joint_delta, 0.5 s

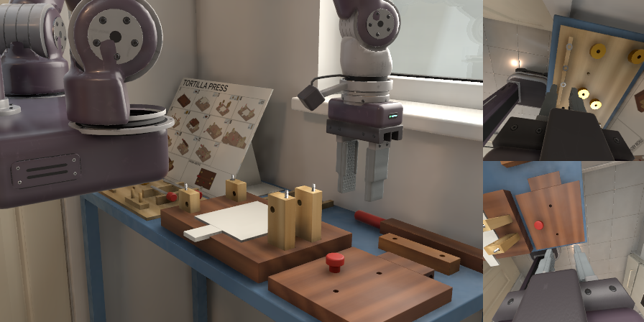R joints 25 20 20 116 0 24 -26, 352 -325 190, -1 0 -100, 1 -100 0, 40. L joints 52 40 36 85 1 19 38, 297 488 58, 0 -2 -100, 100 1 0, 26. Torso joints 758. Base. Camera -212 -820 409, 57 79 -24, 81 -59 -1

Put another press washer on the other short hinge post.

R500500500500499500501500 L500515503490488487515500 B500500500
